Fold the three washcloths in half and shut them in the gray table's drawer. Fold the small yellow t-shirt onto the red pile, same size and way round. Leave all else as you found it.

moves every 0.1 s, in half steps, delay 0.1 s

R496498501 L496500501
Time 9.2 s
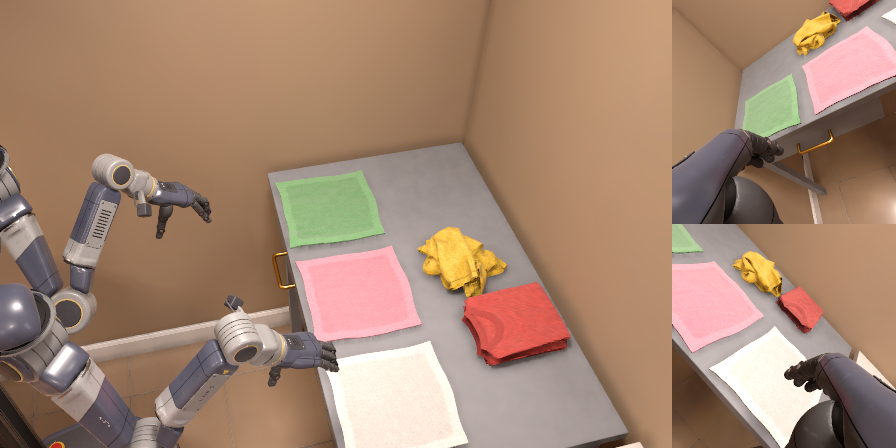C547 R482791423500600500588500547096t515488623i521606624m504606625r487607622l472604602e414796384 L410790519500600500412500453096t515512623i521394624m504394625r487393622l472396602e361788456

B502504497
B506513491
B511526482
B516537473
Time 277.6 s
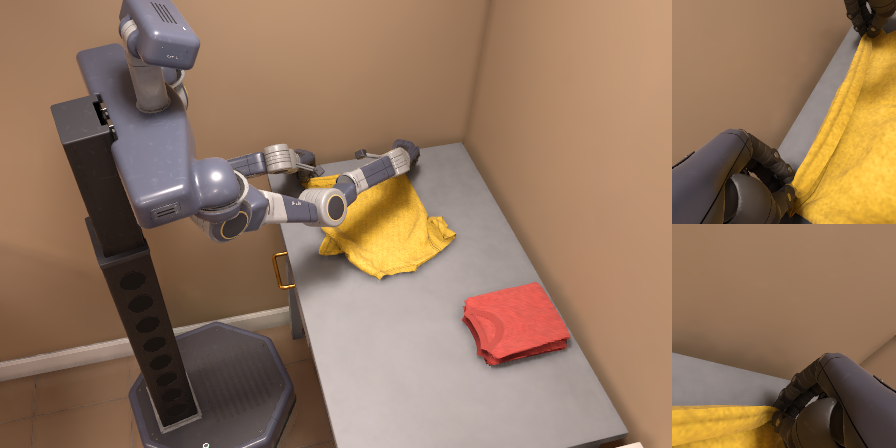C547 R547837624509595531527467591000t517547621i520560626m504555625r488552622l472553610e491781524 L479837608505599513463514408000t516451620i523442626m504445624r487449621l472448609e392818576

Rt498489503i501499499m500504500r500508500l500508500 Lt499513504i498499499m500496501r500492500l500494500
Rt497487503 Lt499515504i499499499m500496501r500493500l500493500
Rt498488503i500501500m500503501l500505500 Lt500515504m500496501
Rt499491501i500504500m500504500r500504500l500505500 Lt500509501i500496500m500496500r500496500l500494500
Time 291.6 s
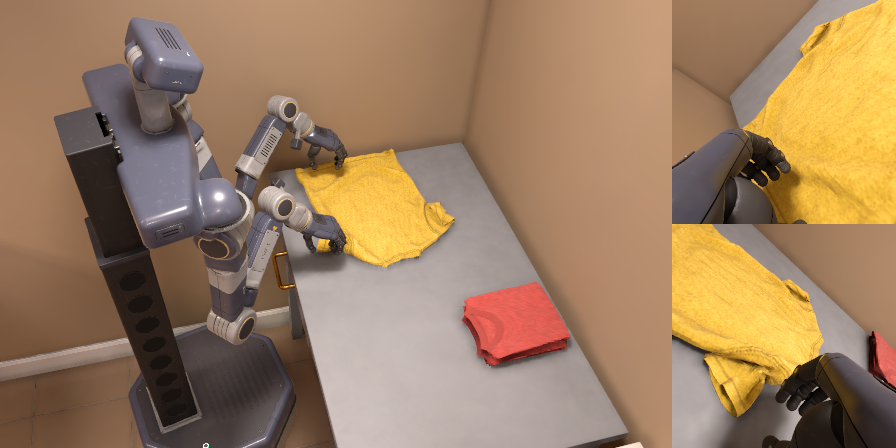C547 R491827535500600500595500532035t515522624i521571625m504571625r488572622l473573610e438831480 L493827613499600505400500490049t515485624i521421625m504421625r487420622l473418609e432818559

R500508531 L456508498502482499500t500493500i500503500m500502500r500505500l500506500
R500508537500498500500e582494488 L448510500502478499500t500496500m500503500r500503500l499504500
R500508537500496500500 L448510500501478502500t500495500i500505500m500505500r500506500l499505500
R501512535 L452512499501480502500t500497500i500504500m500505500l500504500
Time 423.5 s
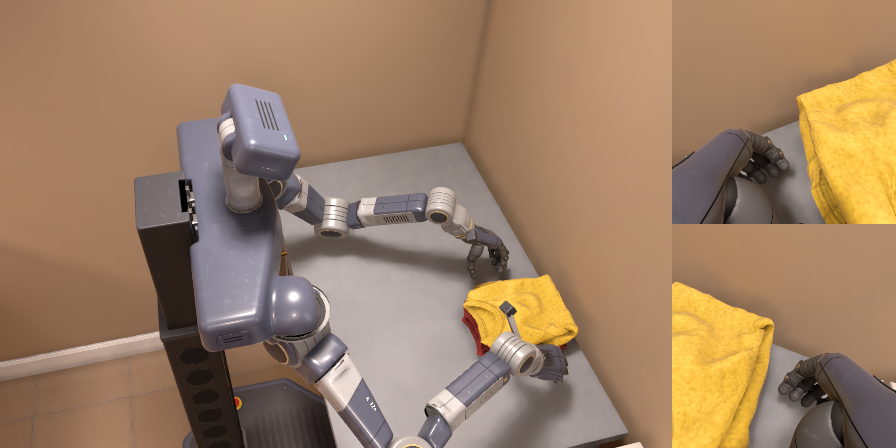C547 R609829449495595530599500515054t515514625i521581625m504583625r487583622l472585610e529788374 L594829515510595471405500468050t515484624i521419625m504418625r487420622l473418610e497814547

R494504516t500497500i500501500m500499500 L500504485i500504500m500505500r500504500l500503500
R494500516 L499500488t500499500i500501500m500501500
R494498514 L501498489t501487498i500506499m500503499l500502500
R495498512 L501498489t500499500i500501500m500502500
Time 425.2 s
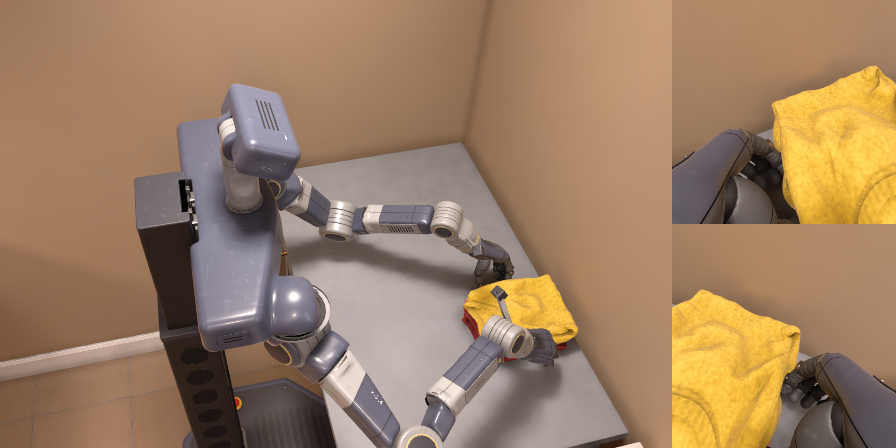C547 R607830459495595530599500515055t515512625i521582625m504582625r487583622l472584610e533788379 L597830506510595471405500468042t515481625i521425625m504425626r487424622l473423610e501813544

hold
hold
R497500503i499501500
Rt499500499
R498500501
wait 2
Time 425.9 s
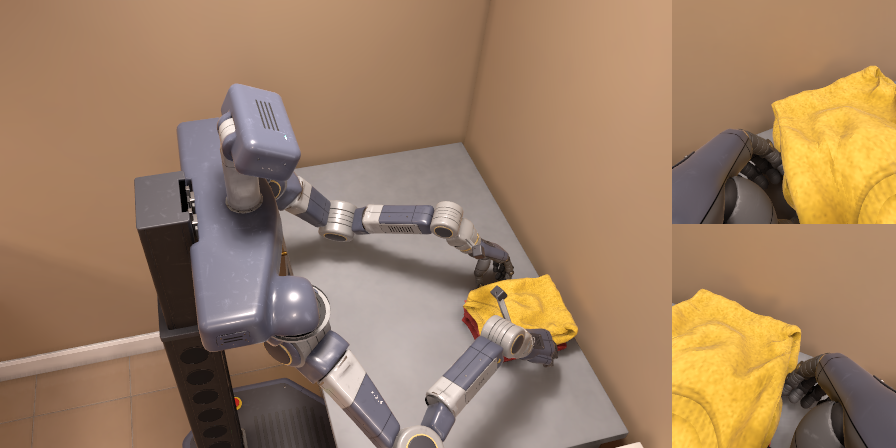C547 R607830459495595530599500515055t514512624i520582625m504582625r487583622l472584610e533788379 L597830506510595471405500468042t515481625i521425625m504425626r487424622l473423610e501813544

Rt501500501
Ri501500501
hold
Ri501500500
hold
Ri500500499
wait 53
R495498505 L499498496
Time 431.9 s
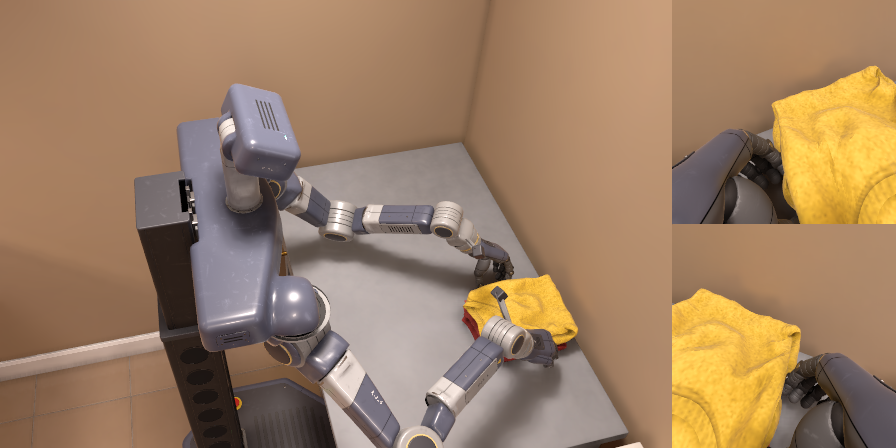C547 R607830459495595530599500515055t515512625i521582625m504582625r487583622l472584610e533788379 L597830506510595471405500468042t515481625i521425625m504425626r487424622l473423610e501813544

R496498507 L500498494
R496500507 L499500496
L498500499
hold
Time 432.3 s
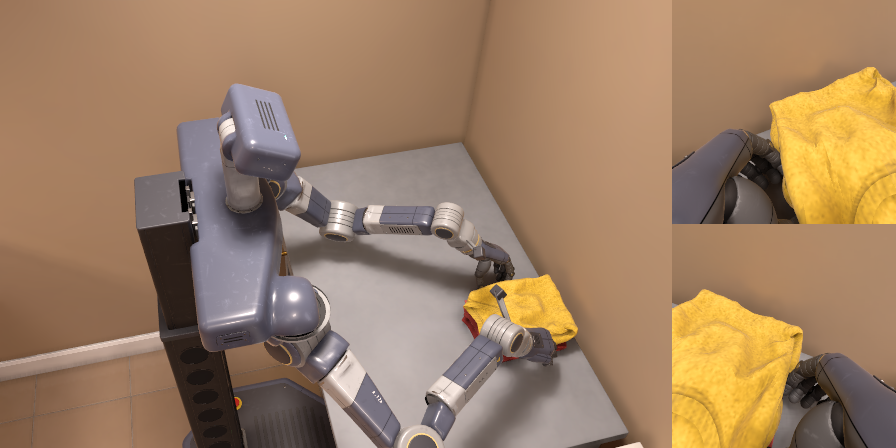C547 R607830460495595530599500515055t515512625i521582625m504582625r487583622l472584610e533789379 L597830504510595471405500468042t515481625i521425625m504425626r487424622l473423610e501813544

R498498501i500500501
Rt500499500
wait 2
R498496501
Rt501499499
Ri500500499
Rt501500500
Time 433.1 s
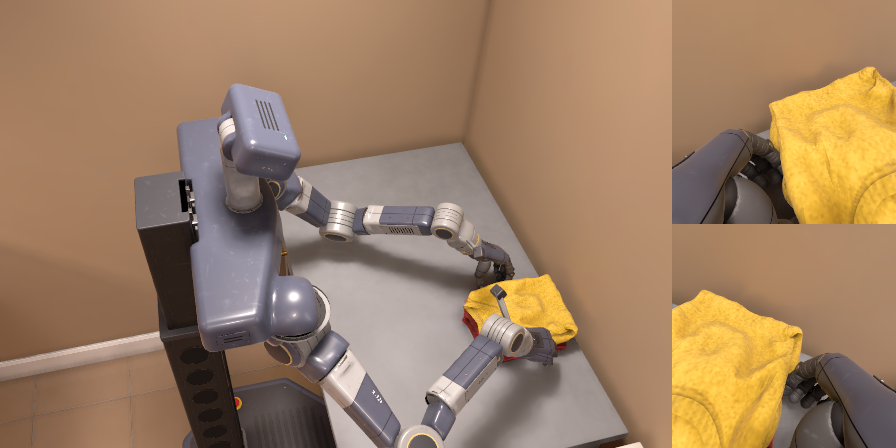C547 R607830460495595530599500515055t515511624i521581625m504582625r487583622l472584610e533788379 L597830504510595471405500468042t515481625i521425625m504425626r487424622l473423610e501813543

hold
Rt500500501i500501500
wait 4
Rt500500499
hold
hold
R498498494 L496498507
R502498485 L494498516
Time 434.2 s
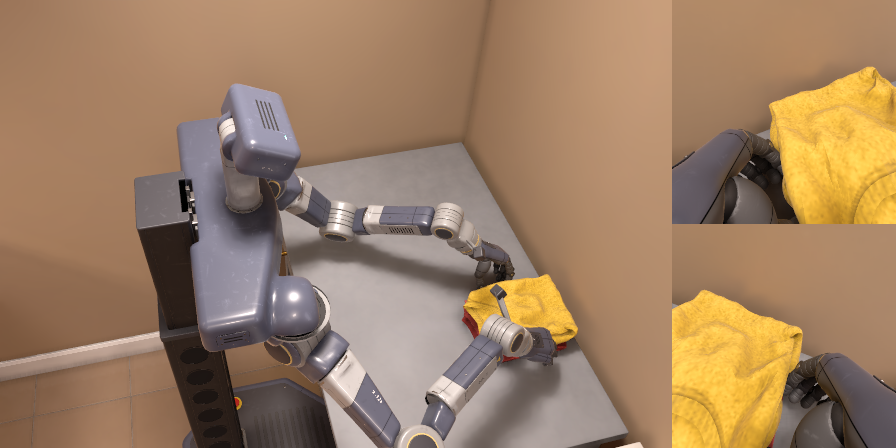C547 R607830460495595530599500515055t515512624i521582625m504582625r487583622l472584610e533788379 L597830505510595471405500468042t515481625i521425625m504425626r487424622l473423610e501813544

R503498481 L494498522
R502498479t500500501 L492498523
R502498479 L492498523
R504498478 L492498523
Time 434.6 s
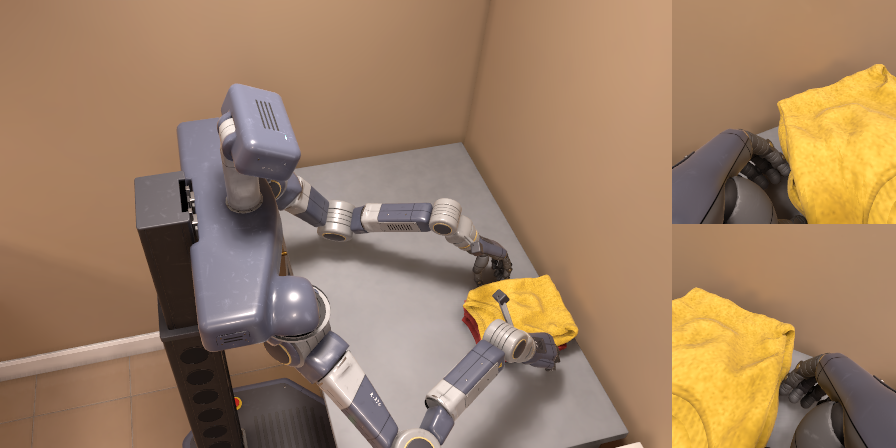C547 R608830455495595530599500515056t515511624i521582625m504582625r487583622l472584610e531789377 L596830509510595471405500468042t515482625i521425625m504425626r487424622l473423610e499814545

R504492478e497490488 L492492523
R502484479 L490486524
R498470480495494497500 L487470520507506502500
R497454480486486496500 L484454517513514503500
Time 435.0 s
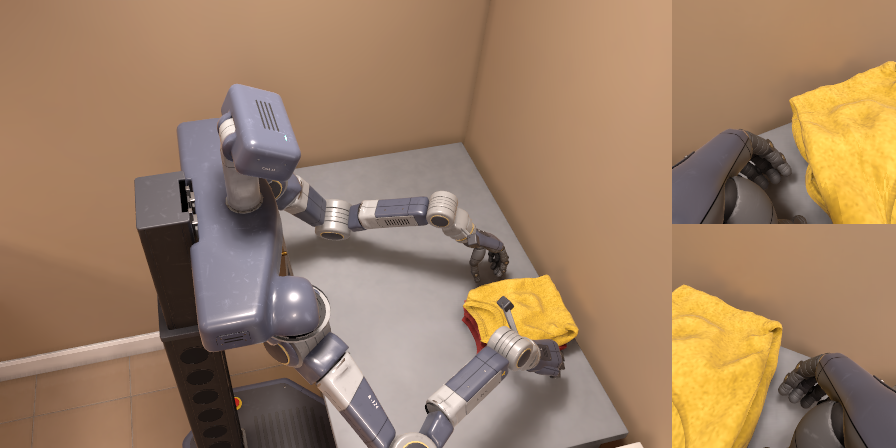C547 R609827450495596529599500516055t515512625i521582625m504582625r487583622l472584610e530786374 L594826515509596472405500470042t515482625i521425625m504425626r487424622l473423610e498814547

R493440481482482497500 L482440516516516504500e528466525
R487432485482482497500m500501500l500501500 L479434512518518505500t500501500i500499500m500499500r500499500l500498500
R480430489484484496500 L474430505516516504500t500502500i500498500m500498500r500498500l500497500
R475430492486486496500t500499500i500501500r500501500l501502500e507450488 L472430495513514503500t500501500i500499500m500499500r500499500l500499500
